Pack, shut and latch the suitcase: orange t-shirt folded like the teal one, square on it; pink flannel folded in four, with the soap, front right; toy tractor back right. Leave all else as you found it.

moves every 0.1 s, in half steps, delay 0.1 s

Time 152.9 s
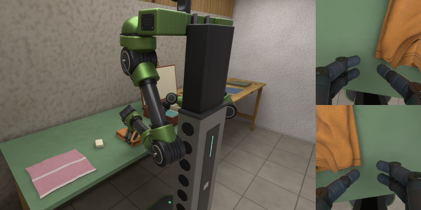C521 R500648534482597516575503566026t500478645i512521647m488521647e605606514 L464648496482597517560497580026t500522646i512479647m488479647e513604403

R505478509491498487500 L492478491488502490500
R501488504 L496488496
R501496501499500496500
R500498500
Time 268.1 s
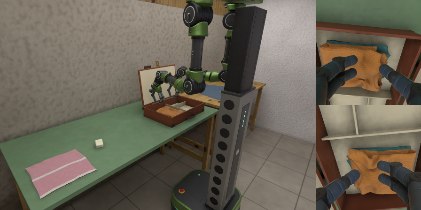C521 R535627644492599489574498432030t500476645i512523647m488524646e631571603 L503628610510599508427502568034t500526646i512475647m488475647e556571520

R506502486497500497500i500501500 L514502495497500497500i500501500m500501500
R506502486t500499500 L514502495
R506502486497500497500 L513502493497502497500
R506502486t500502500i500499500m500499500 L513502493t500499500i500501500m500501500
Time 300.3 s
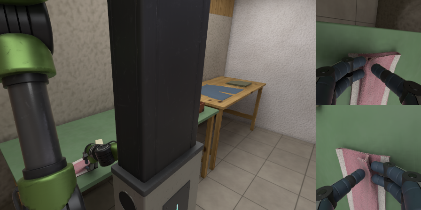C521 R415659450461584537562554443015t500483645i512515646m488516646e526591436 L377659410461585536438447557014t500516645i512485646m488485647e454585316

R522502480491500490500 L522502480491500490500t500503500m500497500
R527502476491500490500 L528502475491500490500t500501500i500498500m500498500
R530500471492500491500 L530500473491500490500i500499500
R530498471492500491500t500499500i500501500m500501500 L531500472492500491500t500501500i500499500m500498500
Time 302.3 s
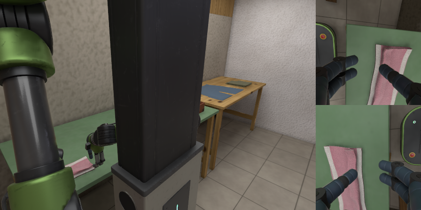C521 R427643438477595522570531435034t500474646i512525647m488525647e534588441 L389643399477595521430469564034t500526646i512475647m488475647e459578305

L501498499
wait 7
R498500504t500499500i500501500m500501500 L497500503t500501500i500499500
R495500507t500497500i500503500m500503500 L494500508t500503500i500497500m500498500
R492502515 L486502515
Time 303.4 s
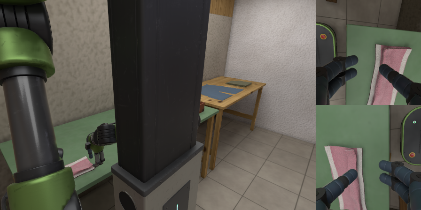C521 R427643438477595522570531436035t500474646i512525647m488525647e534588441 L389643399477595521430469564034t500526646i512475647m488475647e458578305

R489504521t500497500i500503500m500503500 L480504520t500503500i500497500m500497500
R486506529t500497500i500503500m500503500 L474506525t500504500i500496500m500496500
R483506532t500497500i500503500m500504500 L471506528
R483508532t500496500i500504500m500505500 L471508528t500504500i500495500m500495500
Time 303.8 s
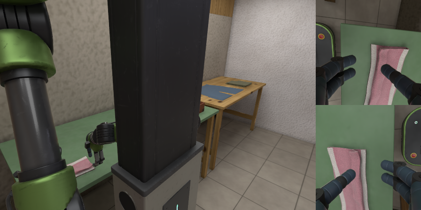C521 R425644442477595522570531435042t500470646i512529647m488529647e533589438 L386644403477595521430469564042t500530646i512471647m488471647e457581310

R484510527m500503500 L473510527i500497500m500497500
R486512523t500495500i500505500m500505500 L476512524t500505500i500495500m500495500
R486514520499500499500m500503500 L480514520499500499500t500503500i500497500m500497500
R485514519493500493500t500496500i500504500m500504500 L481514517493496493500t500504500i500496500m500496500
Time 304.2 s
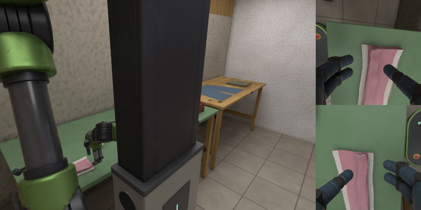C521 R422646447478595522570531435051t500465646i512533647m488534647e531590435 L381646408477595521430469564051t500535646i512467647m488467647e455584316

R483516517485502486500t500497500i500504500m500503500 L482516516487492485500t500503500i500497500
R484516515480502480500m500503500 L482516516481490479500i500497500m500497500
R484518515477502477500t500497500i500503500m500503500 L485518516479490476500t500503500i500497500m500497500
R485522513477502475500 L486520515477490475500
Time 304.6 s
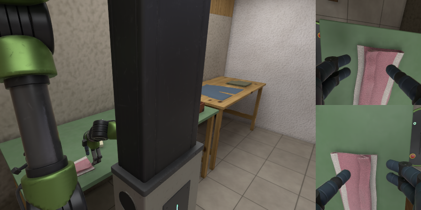C521 R419649450486598513571519433058t500462646i512537647m488537647e524591432 L378649410485598512425481563058t500538646i512463647m488463647e449588325

R487524512477502475500t500498500i500502500m500502500 L488524513479488473500t500503500i500498500m500497500
R490526509476502476500 L490528509477488475500
R493528507477502477500t500499500 L494530505479488476500
R499534501484502485500m500501500 L499534501485492484500
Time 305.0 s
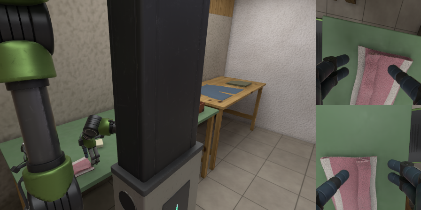C521 R417653452501600499572499430062t500460646i512539647m488539647e514593430 L376654412500600499419501559063t500541646i512461647m488461647e442592335

R503536497492502491500 L503536497492496491500
R509532495 L506530495
R507522493 L507522493
R504512496
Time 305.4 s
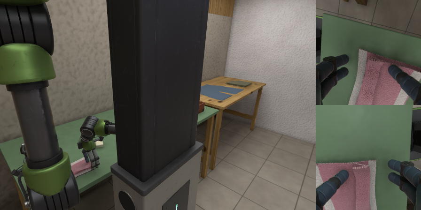C521 R417659451507600494571491430062t500460646i512539647m488539647e512593431 L376659412506600494418509556063t500541646i512461647m488460647e440592338

hold
hold
hold
hold
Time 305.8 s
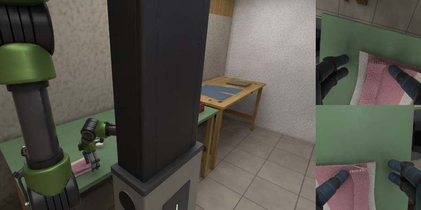C521 R418661451506600494571491430063t500459646i512539647m488539647e511593431 L377661411506600494418509557063t500541646i512461647m488460647e440592337

hold
hold
R503500497 Lt500499500
Lt500499499
R503498497
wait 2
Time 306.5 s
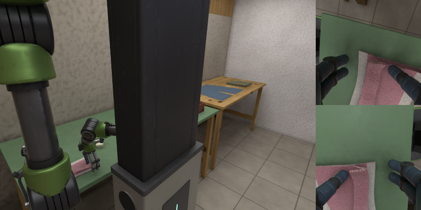C521 R418660451506600494571491430063t500459646i512539647m488539647e512593431 L377661411506600494418509557063t500540645i512461647m488460647e440592337

Rt500500499
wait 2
R503500500 L503500497
R506500497t500500501 L503500495
R509500498 L503500492t500500501
R512498495 L505498490
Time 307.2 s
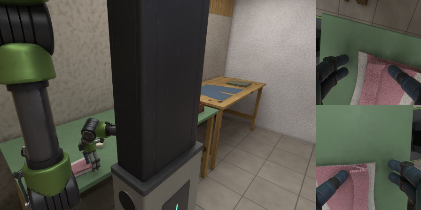C521 R418661451506600494571491430063t500459645i512539647m488539647e512593431 L377661411506600494418509557063t500540645i512461647m488460647e441592337

R512498495 L506498489t500501501
R512498492 L508498488
R512498492 L509498489
R510496491 L509496489
